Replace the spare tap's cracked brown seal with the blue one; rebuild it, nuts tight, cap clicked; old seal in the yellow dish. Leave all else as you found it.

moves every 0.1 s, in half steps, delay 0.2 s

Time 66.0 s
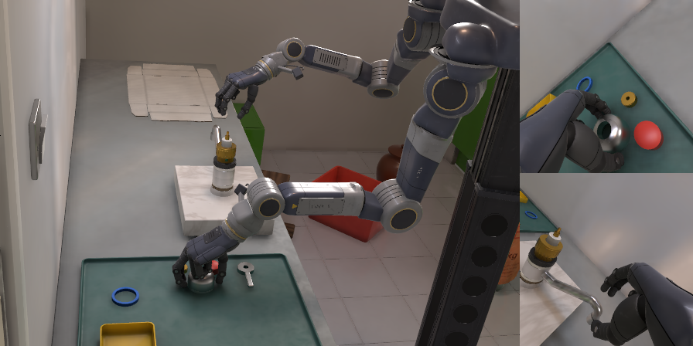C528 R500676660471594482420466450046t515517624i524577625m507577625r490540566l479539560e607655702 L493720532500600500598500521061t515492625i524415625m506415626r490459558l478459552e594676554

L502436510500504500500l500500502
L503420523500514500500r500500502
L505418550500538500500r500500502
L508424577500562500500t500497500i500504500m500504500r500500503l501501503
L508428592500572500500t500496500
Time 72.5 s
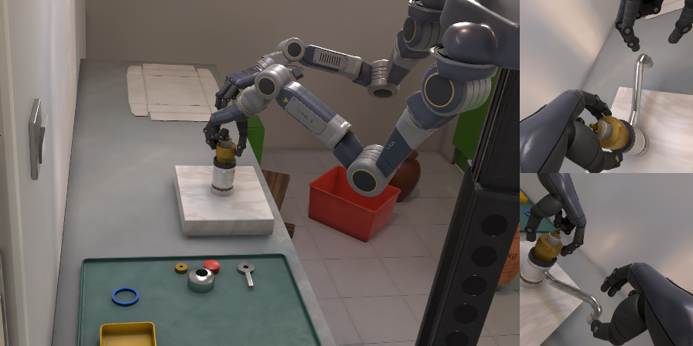C528 R500676660471594482420466450046t515517624i524577625m507577625r490540566l479539560e607655702 L499682617500600499581499441052t515487624i524420625m507419625r490460565l479461559e582667575

L501498497502618499500
L501496497502614499500t500496500i500504500m500504500
L500496496502592499500t500495500i500505500m500510500
L500496496502566499500t500495500i500505500m500504500
L502498495500536500500t500496500i500505500m500499500
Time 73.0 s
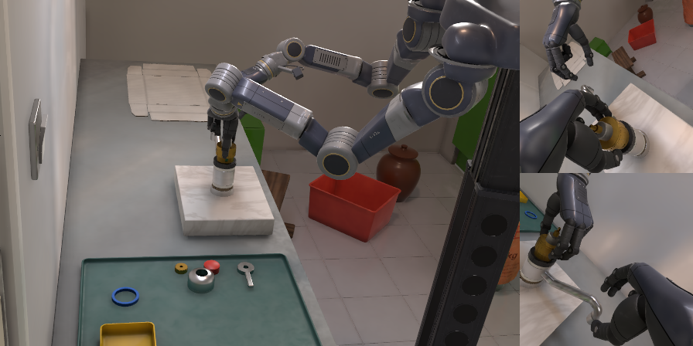C528 R500676660471594482420466450046t515517624i524577625m507577625r490540566l479539560e607655702 L499682618500600500488499401048t515485624i524422625m507422625r490460566l479461559e563657574

L502498495500508500500t500493499i499503500m500503499
L503498497500476500500t502478496i499511498m499512497r500500497l500500498
L503500497500450500500t503465489i498519495m499519494
L503500497500420500500t504463487i498520495m499520493r500500497l501500497
L504500498500394500500t505462487i498522495m499521493r500500497e580554506
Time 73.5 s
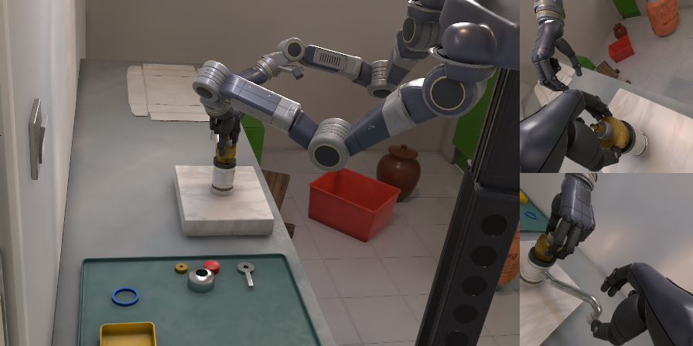C528 R500676660471594482420466450046t515517624i524577625m507577625r490540566l479539560e608655702 L499682618500600500478500402042t514481624i524424625m506424625r490460564l479461558e558652573

L504498498500384500500l501499498
L504500498500384500500r500500497l500500498
L503500497498382501500l500500498
L503500497498382501500r500499497l500500498
L504500498500382500500e533496534
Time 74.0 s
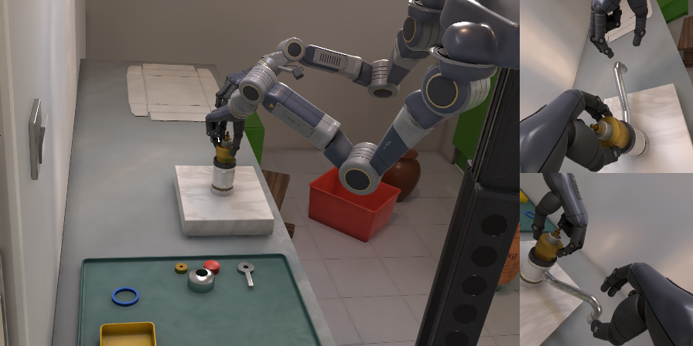C528 R500676660471594482420466450046t515517624i524577625m507577625r490540566l479539560e607655702 L499682618500600500570500428041t514480624i524425625m505425625r490460560l479460554e577665574

L504500498500384500500m500520493r500499498l500499498
L502500499497384499500
L502500499497382499500
L502500499498382501500t504463487i497521495r499499499l500499499
L501500497498386501500
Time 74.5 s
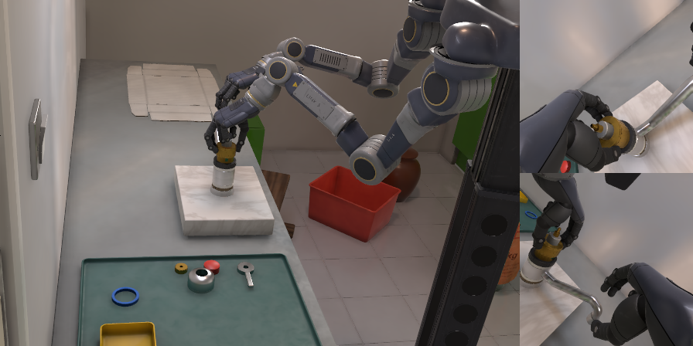C528 R500676660471594482420466450046t515517624i524577625m507577625r490540566l479539560e607655702 L499681618501600501596499529041t515481624i524425625m506425625r490459557l479459552e585663583

L501498497498408501500t504464488i497520495m500519494r500499499
L501498497500434500500t503472493i498515497m500514496
L503498497500464500500t501490498i500505499m500505499
L503498497500490500500t500501500i501499500m500499500
L503498497500522500500t500502500i500498500m500498500r500501500
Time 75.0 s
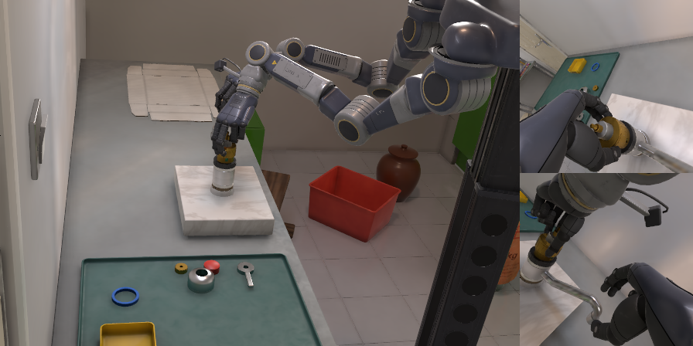C528 R500676660471594482420466450046t515517624i524577625m507577625r490540566l479539560e607655702 L499681618500600500543500590041t514481624i523425625m506425625r490458556l478459551e575646597

L503500497500550500500t500502500i500497500m500497500
L501500497502582499500t500503500i500496500m500496500
L501500497502606499500t500506500i500496500m500496500r500502503l500501504
L503498497501616502500t500503500i500499500m500498500r500501506l500501503e542566439
L503498497501616502500l501502505
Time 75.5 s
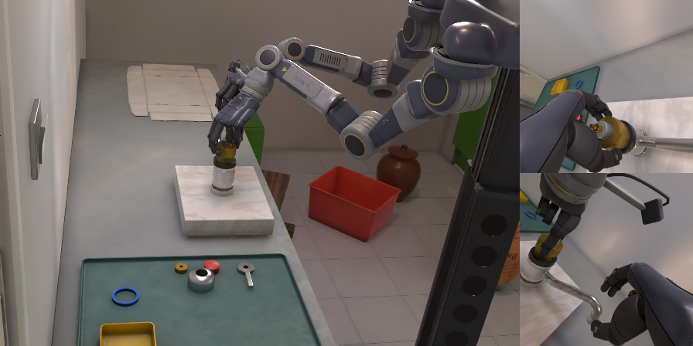C528 R500676661471594482420466450046t515517624i524577625m507577625r490540566l479539560e607655702 L499682618501600500577499563050t514486624i524420625m506421625r490459556l478459551e579654593

L503498497500616500500t501499500r500500503l500500503
L501500497500618500500r500500502l500500503
L501500497502618499500r500500502l500500502
L501498497502616499500t500499500r500500502
L501498497502616499500r500500502l500500501
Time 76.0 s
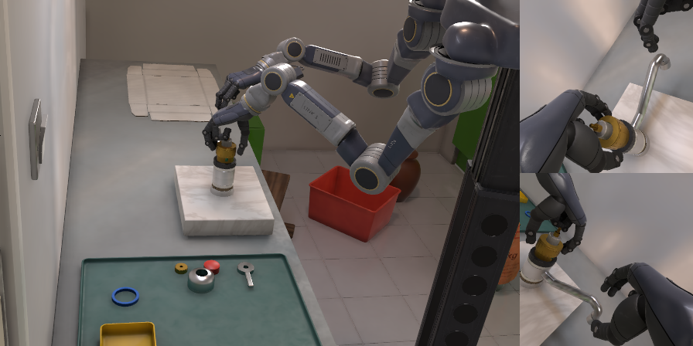C528 R500676660471594482420466450046t515517624i524577625m507577625r490540566l479539560e607655702 L499682618500600499592499460053t515488624i524420625m506419625r490460563l478460557e585666577

L500498496502618499500r500500502l500500501
L500498496502618499500e415450503
L501498497502614499500t500496500i500504500m500504500l501501501
L501496497502594499500t500490500i500505500m500510500
L500496496502568499500t500495500i500505500m500505500
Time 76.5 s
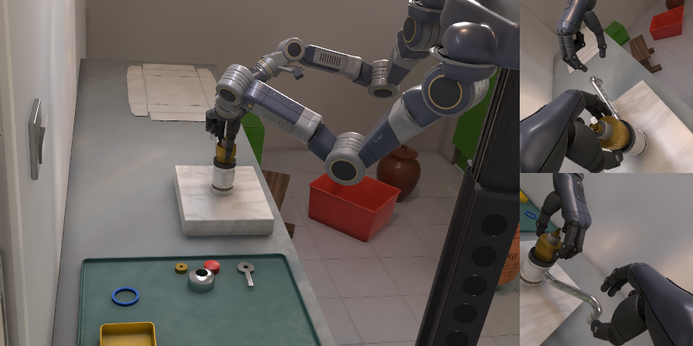C528 R500676660471594482420466450046t515517624i524577625m507577625r490540566l479539560e607655702 L499682618500600500497500400050t515486624i524421626m506420625r490460566l478461559e563657574

L502498495500536500500t500501500i500502500m501500500
Lt500487498i499507499m500507498r500500499l500500499
Lt502471492i498515497m500515495r500500497l500500498
Lt503461487i498521495m499520493l501500497
L503498497500496500500t503465489i498519496m500519494r500500497
